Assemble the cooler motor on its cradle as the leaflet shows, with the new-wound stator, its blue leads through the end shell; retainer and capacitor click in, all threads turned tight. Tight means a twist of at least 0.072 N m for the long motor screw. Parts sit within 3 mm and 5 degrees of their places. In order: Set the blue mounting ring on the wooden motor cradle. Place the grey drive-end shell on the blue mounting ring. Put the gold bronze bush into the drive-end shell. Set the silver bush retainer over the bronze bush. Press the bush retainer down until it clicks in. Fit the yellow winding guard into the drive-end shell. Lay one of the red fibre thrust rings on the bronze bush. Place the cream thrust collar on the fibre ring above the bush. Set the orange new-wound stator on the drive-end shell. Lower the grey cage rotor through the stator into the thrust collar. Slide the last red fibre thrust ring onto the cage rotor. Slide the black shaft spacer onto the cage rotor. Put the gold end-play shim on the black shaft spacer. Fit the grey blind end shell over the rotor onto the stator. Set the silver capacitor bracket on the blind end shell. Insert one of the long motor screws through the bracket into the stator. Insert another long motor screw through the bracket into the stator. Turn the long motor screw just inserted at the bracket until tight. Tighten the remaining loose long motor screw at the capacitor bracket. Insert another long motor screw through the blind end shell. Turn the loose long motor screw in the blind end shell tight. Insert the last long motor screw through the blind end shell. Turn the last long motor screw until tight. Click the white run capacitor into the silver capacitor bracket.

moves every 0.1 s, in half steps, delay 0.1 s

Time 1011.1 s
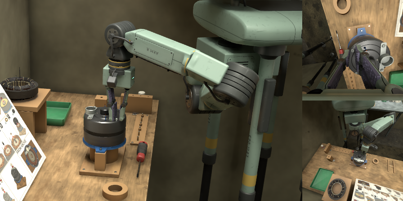C521 R482646597500600500401500511014e559603552

R497502500500458500500
hold
hold
R500502500500500500493
hold
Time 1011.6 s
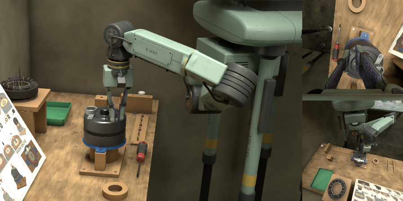C521 R482646596500600500402500482014e559603552

hold
hold
R500500500500504500500
R501500499500538500497
R504500498500582500500e472556474
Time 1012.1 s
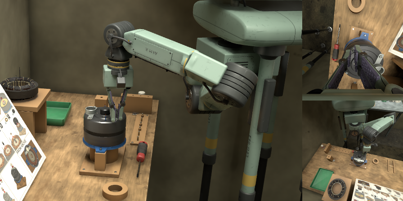C521 R482646596500600500401500486008e559603552

R504500498500606500500e479548478
R506500497500610500500e493524490
R504500496500612500500e504504498
R504500496500612500500e507500501
R503500494500612500500e507500501
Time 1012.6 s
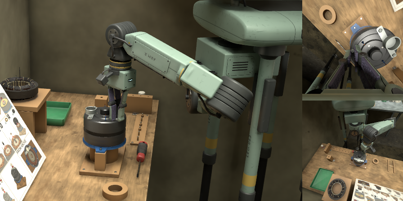C521 R483646596500600500433500574008e555611548

R501500493500612500500e506502500
R500500494500610500500e507494501
R498500493500612500500e504496501
R497500494500612500500e499504499
R496500496500610500500e499502499
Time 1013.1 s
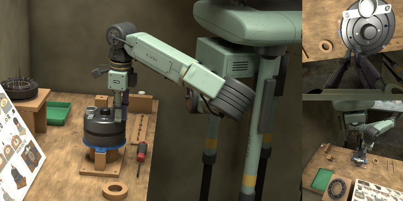C521 R484646594501600500530500595008e557611548

R496500496500614500500e503492503
R494500497501612501500e503494503
R493502499501610501500e497502500
R493502499500610500500e491506498
R493502502500612500500e491502498
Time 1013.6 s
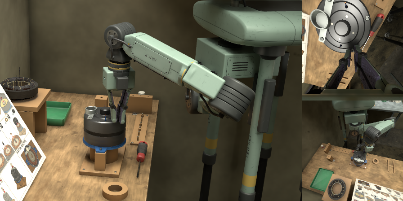C521 R483646593500600500598500522008e557611549

R493502502500612500500e494496500
R493502505500610500500e493500499
R495502506500610500500e491504498
R495502506501610501500e496502499
R497502506500612500500e499496501
